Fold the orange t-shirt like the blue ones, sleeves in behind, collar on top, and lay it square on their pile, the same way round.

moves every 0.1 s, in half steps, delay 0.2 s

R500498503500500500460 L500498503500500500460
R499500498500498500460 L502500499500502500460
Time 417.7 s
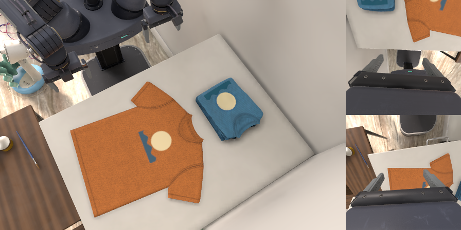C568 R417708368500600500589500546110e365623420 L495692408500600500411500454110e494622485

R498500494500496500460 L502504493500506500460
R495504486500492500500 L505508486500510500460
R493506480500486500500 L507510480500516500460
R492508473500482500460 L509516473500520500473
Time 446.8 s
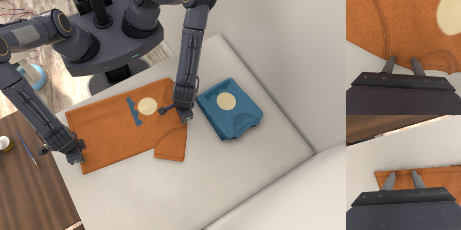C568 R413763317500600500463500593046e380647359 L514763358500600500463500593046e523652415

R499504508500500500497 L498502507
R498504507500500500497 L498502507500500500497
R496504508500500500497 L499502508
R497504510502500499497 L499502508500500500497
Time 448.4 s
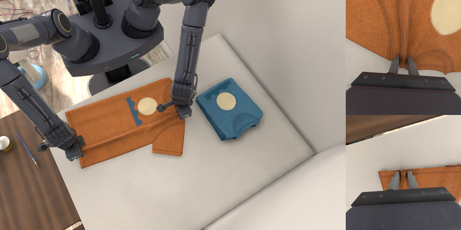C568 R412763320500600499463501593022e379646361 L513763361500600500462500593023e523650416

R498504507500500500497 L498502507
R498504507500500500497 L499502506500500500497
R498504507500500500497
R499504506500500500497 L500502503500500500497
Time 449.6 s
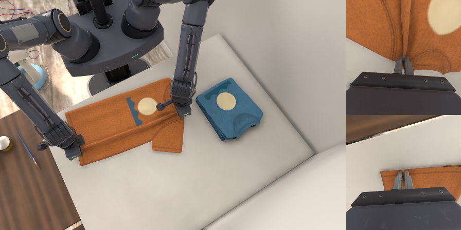C568 R411763321500600499462500593006e379645361 L512763362500600499462500593006e523649417

L500504503502500499490
L500502503
R499498506 L501498504500500500500
R498492507 L499492506
R497484510 L497484510
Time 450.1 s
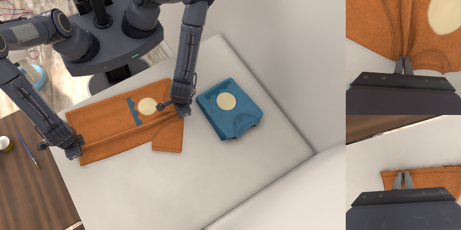C568 R411763321500600499462501593006e379645361 L512763362500600500462500593004e522649417

R494476512 L495474514
R492470519 L495468519
R491466524 L491466524
R489464531 L488466530
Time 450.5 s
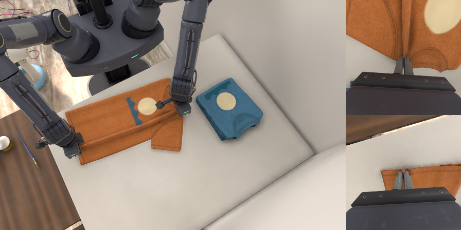C568 R411760322500600500463500593005e378643363 L512760363500600500462500593004e522647419

R487466533 L487466533
R487466533 L488466534
R489464531 L489466531
R490464533 L489464531
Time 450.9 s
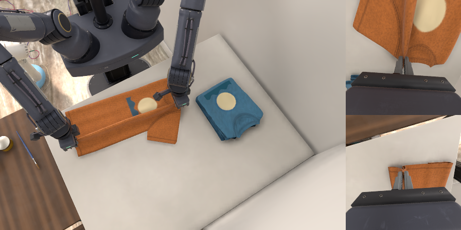C568 R408753328500600500462500593005e375637371 L509753369500600500462500593004e521641425

R487464533 L489464531
R489464531 L489464531
R489464531 L489466531
R489464531 L489466531
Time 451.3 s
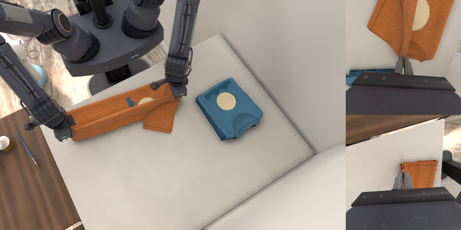C568 R406746334500600500462500593005e372632379 L507746375500600500462500593004e520635433

R488464530 L488464530
R488464530 L488464530
R489464529 L489464531
R490464530 L490464530
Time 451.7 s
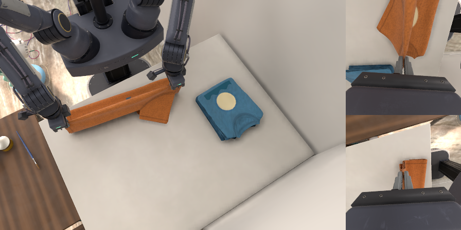C568 R403738341500600500462500593005e370627389 L505738382500600500462500593004e518630441

R490464530 L489464529
R488464530 L488464530
R488464530 L489464531
R489464529 L489462529
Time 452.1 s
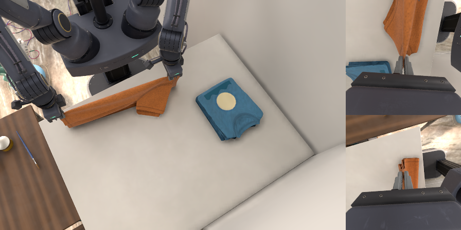C568 R401731347500600500463500593005e367624399 L502730388500600500462500593004e516626450

R490462530 L489462529
R489464529 L489464529
R489466529 L489466529
R491470524 L491470524
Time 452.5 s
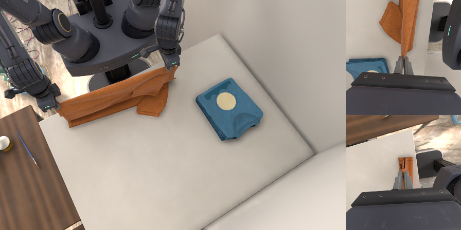C568 R399723353500600500462500593005e366622410 L500723394500600500462500593004e513624460

R492474519 L493476520
R494482515 L494482515
R496488511 L497488510
L499494506
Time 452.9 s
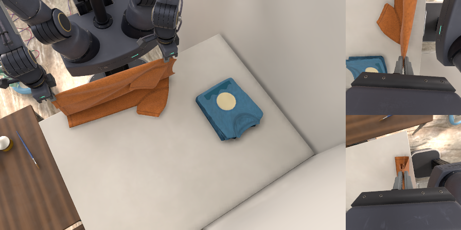C568 R397716358500600500462500593005e364621419 L498716399500600500462500593004e511622467

L500498503
hold
hold
hold
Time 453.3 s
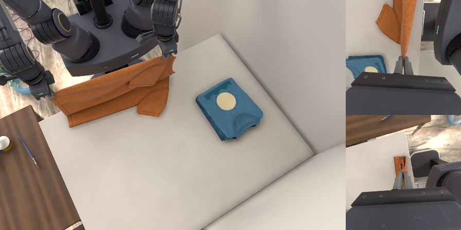C568 R396715359500600500462500593005e364621421 L497715400500600500462500593004e511622469

hold
R498500501
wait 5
R500504503501500502500 L500504503503500500500
R500512503504500502500 L500512503504500502500
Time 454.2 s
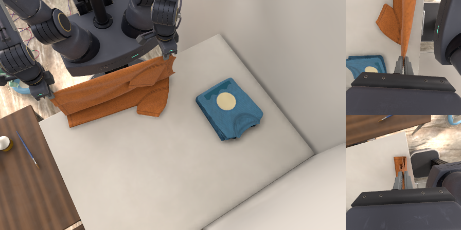C568 R396715359500600500462500593005e364621421 L497715400500600500462500593004e511622469

R500520503507500502500 L500520503507500502500
R498528501511500504500 L500528503511500504500
R500532500514500505500 L500532500512500506500
R500534497514500505500 L502534496512500506500
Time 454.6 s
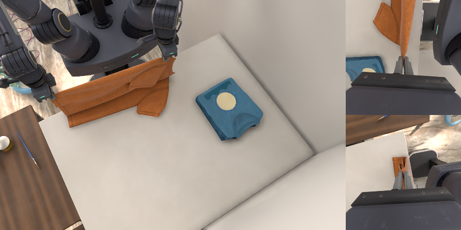C568 R396719359498600504462496593005e365621418 L497718400499600504462496593004e512622466

R504532492511500504500 L503532490511500504500
R508532484511500504500 L506532485511500504500
R510530477511500504500 L510530480511500504500
R511528474512500506500 L512530473511500504500
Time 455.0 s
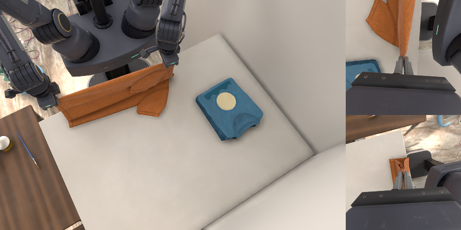C568 R397726357495599513463486592005e366622406 L498726398495599513463486592004e515625456

R511528471512500506500 L511528471512500503500
R511528471511500504500 L511528471514500505500
R511530474511500504500 L511530474512500506500
R510530477511500504500e513532437 L510530477511500504500
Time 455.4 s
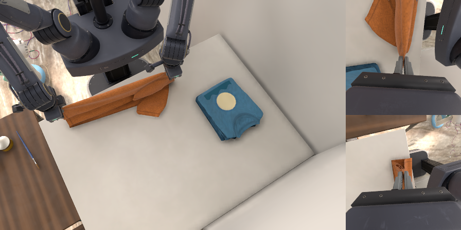C568 R399733351491597523464476590005e369626391 L500732392492597522463476590004e518629444

R510530477511500504500 L511530479511500504500
R509528476511500504500 L510530477512500506500
R510528477512500506500 L510530477512500506500
R509528478512500506500 L509528478511500504500
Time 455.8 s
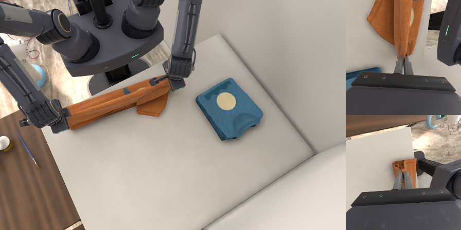C568 R401739345488594531465467587005e372633378 L503739387488594531464467587004e521636432

R508526481511500504500 L508526481511500504500
R508522484508500504500 L508522484510500503500
R506516488507500502500 L506516488507500502500
R504510492504500502500 L504510492504500502500
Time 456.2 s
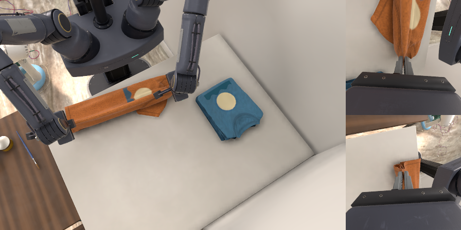C568 R403746340485591539466458584005e377640367 L504745381484591539466458584004e523645422

L503506498503500500500
R500500500 L501502502
R500500503500500500500
hold
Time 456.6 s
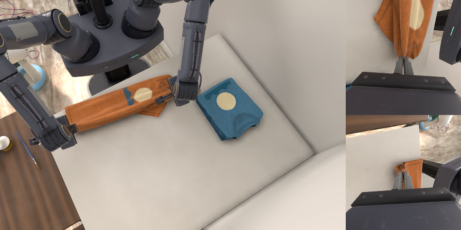C568 R404748339483589542467455583005e379644363 L505748380484589542466455583004e523649418

hold
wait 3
R500500497501500502500 L502500499501500502500
R502502493503500500500 L502502493504500502500
R506506488506500501500 L506506488504500502500
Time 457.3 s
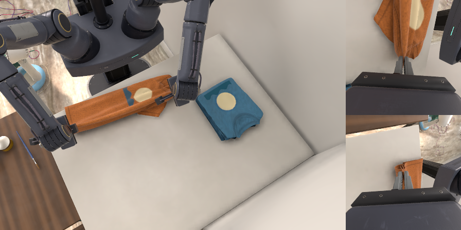C568 R404748339483589542467455583005e379644362 L505747380484589542466455583004e523649418

R508508484507500502500 L506510485507500502500
R508508484505500504500 L508510484507500502500
R508510481505500504500 L509510483507500502500
R507510482505500504500 L508510484505500504500
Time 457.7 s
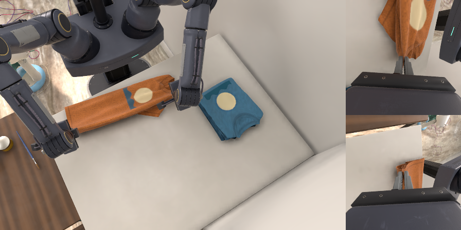C568 R405749335482587546467451581005e380648359 L506749376482587546467451581004e523652415

R508510484504500502500 L507510482504500502500
R508508484504500502500 L507508482504500502500
R508508484506500501500 L507510482506500501500
R508510481506500501500 L508510484506500501500
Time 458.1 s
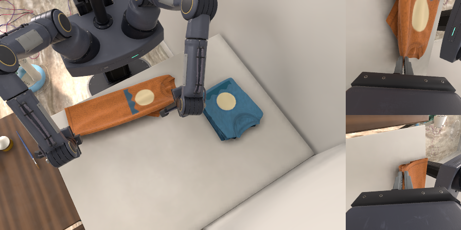C568 R407752331481585549468447579005e383653354 L508751372481585549468447579004e523658410

R507510482504500502500 L508510484504500502500
R506508488504500502500 L506508488504500502500
R504504492 L504504492
hold
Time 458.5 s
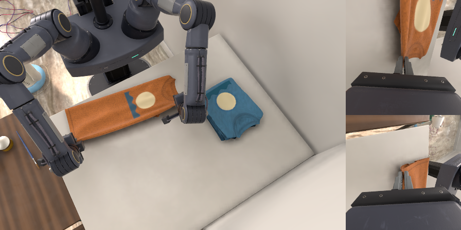C568 R408754327480583552469444577005e386658351 L510754368479583552469444576004e523664405

L501500502
hold
hold
L500498503501500502500
R501498502
